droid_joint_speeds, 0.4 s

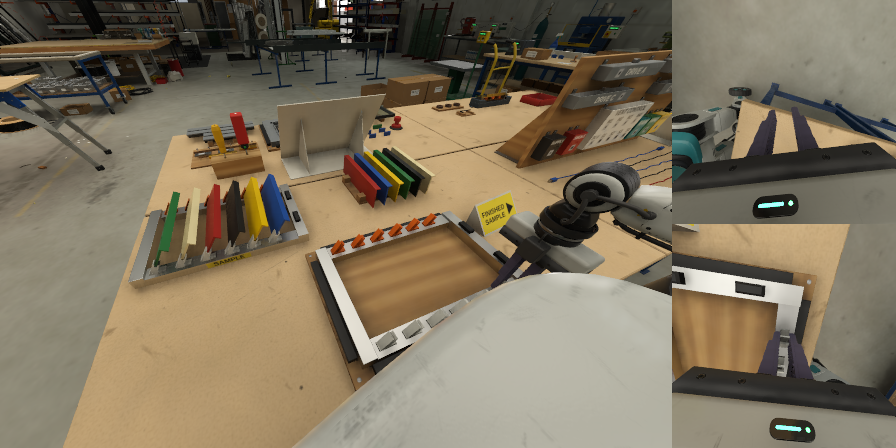R joints 98 135 -99 132 -95 91 101, 148 -498 51, 0 3 -100, -97 23 1, 15. L joints 118 72 -106 113 102 -97 -36, 390 350 167, 0 0 -100, 97 22 0, 29. Torso joints 363. Base. Head -34 43. Camera 138 -47 487, 60 -41 -68, -57 -82 0

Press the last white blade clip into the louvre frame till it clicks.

[0.00, 0.00, 0.04, 0.01, 0.03, 0.03, 0.00, 1.00, 0.00, 0.00, 0.00, 0.00, 0.00, 0.00, 0.00, 0.77, 0.002, 0.000, 0.000, 0.000, 0.00, 0.00]
